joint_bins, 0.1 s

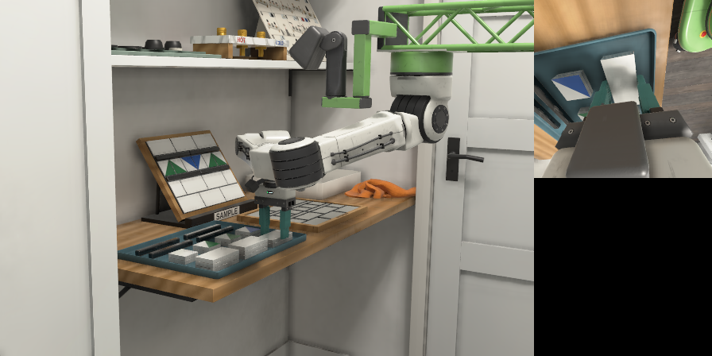R joints -78 78 95 120 -77 -91 43, 666 102 31, 0 0 -100, -100 -8 0, 48. Torso joints 394. Base. Camera -282 1457 438, 58 -80 -16, -81 -58 1

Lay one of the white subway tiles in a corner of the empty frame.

128 129 125 129 125 126 128 104 128 128 128 128
